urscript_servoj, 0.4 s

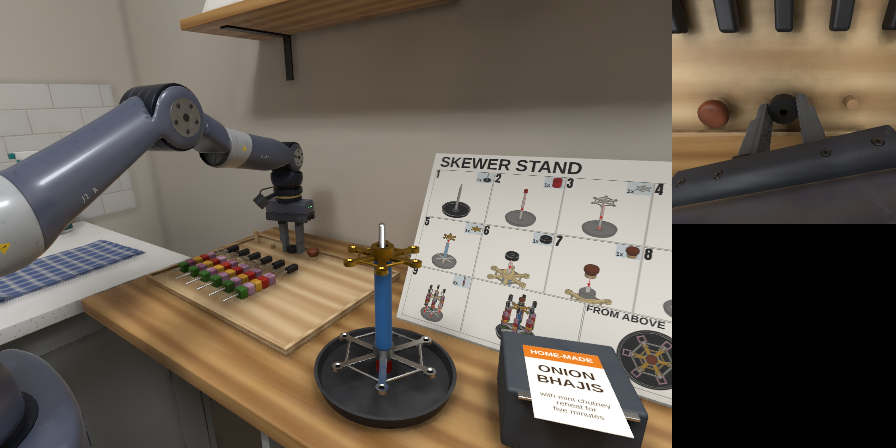R joints -14 74 29 0 78 -2, 703 162 939, 0 -1 -100, -28 96 0, 29. Torso joints 579. Base. Camera 103 -505 1272, 72 63 -30, 64 -76 -5
servoj([-0.2481, 1.2839, 0.5072, -0.0041, 1.3536, -0.0379])
rq_move(187)
set_torso([0.579])
set_base([0.000, 0.000, 0.0000])

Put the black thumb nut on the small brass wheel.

servoj([-0.2209, 1.1655, 0.6110, -0.0056, 1.3688, -0.1373])
rq_move(210)
set_base([0.000, 0.000, 0.0003])
